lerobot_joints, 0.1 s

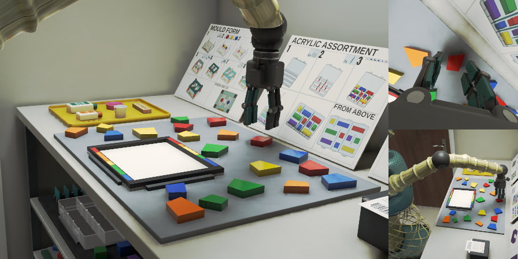R joints 123 8 24 68 -28 -62 11, 935 -139 927, -1 0 -100, 18 -98 0, 49. Torso joints 559. Base. Camera -28 -915 1236, 66 70 -27, 73 -68 3
{"j1.pos": 122.8, "j2.pos": 8.2, "j3.pos": 24.1, "j4.pos": 67.7, "j5.pos": -27.9, "j6.pos": -61.9, "j7.pos": 10.9, "grip.pos": 44, "t1.pos": 558.7, "forward.pos": 0.0, "left.pos": 0.0, "turn_left.pos": 0.0}

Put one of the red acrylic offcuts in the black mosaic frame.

{"j1.pos": 122.0, "j2.pos": 8.5, "j3.pos": 23.5, "j4.pos": 69.0, "j5.pos": -28.2, "j6.pos": -59.3, "j7.pos": 11.0, "grip.pos": 44, "t1.pos": 558.8, "forward.pos": 0.1, "left.pos": 0.0, "turn_left.pos": 0.0}
